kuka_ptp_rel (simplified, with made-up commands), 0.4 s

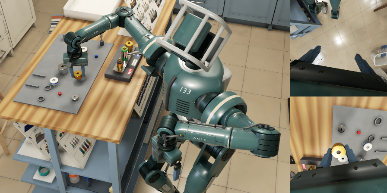R joints 85 100 -82 111 -88 93 -47, 314 -500 132, 0 -1 -100, 85 -53 1, 40. L joints -26 128 45 123 125 -83 53, 343 236 257, 0 0 -100, 0 100 0, 110. Torso joints 403. Base. Camera 899 909 1485, -40 -58 -71, -82 57 0

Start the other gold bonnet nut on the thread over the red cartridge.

R: PTP_REL {A1 4.20, A2 9.92, A3 1.86, A4 14.44, A5 3.87, A6 4.43, A7 -1.28}
R: GRIP(30.6)
L: PTP_REL {A1 -0.06, A2 0.07, A3 0.01, A4 -0.04, A5 0.01, A6 0.03, A7 0.01}
